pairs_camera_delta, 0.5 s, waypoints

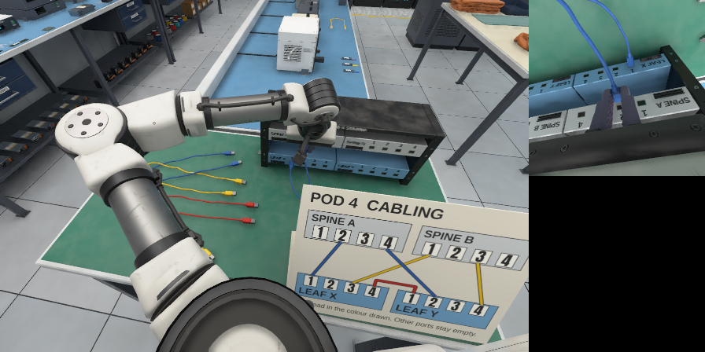R 117 -79 635, 7 26 96, -98 -13 11, 13. Base. Head -10 50. Camera 590, 0 -64 -77

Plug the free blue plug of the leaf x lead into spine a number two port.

position x=+4 y=-14 z=+12 grip=-13 | base forward=+0 left=+0 turn_left=+0.0
